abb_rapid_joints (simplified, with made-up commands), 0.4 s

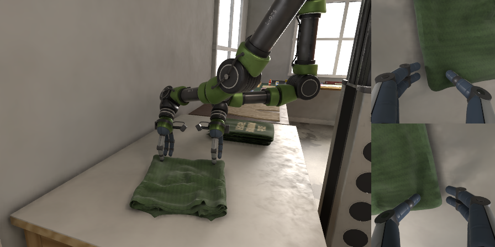R joints -27 -11 99 43 -74 105, 344 6 49, -2 7 -100, 9 -99 -7, 50, tips 0 -34 146, 12 33 147, -12 33 146. L joints -28 27 51 -37 -104 -57, 537 62 49, -3 9 -100, -9 99 9, 50, tips 0 34 146, 12 -33 147, -12 -33 147. Torso joints 751. Base. Camera 152 864 431, 34 -90 -27, -93 -36 2
T_ROB_R: MoveAbsJ [-27.3,-10.7,98.6,42.5,-74.0,105.1], v10, fine, tool0;
T_ROB_R: g_MoveTo 50.0;
T_ROB_R: Set_thumb [0.0,-34.3,145.6];
T_ROB_R: Set_index [11.5,32.7,147.0];
T_ROB_R: Set_middle [-11.5,33.0,146.5];
T_ROB_L: MoveAbsJ [-28.1,26.8,50.8,-37.1,-104.0,-57.3], v10, fine, tool0;
T_ROB_L: g_MoveTo 49.9;
T_ROB_L: Set_thumb [0.0,34.1,145.6];
T_ROB_L: Set_index [11.5,-32.8,146.5];
T_ROB_L: Set_middle [-11.5,-32.8,146.7];
Set_torso [751.1];
Set_base [0.0,0.0,0.0];

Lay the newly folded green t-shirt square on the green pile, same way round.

T_ROB_R: MoveAbsJ [-25.7,-10.4,94.6,45.8,-72.2,100.8], v50, fine, tool0;
T_ROB_R: g_MoveTo 50.7;
T_ROB_R: Set_thumb [0.0,-34.6,145.6];
T_ROB_R: Set_index [11.5,33.4,147.1];
T_ROB_R: Set_middle [-11.5,33.1,146.8];
T_ROB_L: MoveAbsJ [-28.4,30.1,41.6,-37.2,-100.4,-53.7], v100, fine, tool0;
T_ROB_L: g_MoveTo 50.2;
T_ROB_L: Set_thumb [0.0,34.4,145.8];
T_ROB_L: Set_index [11.5,-32.8,146.7];
T_ROB_L: Set_middle [-11.5,-33.1,146.8];
Set_base [-0.1,0.1,0.0];
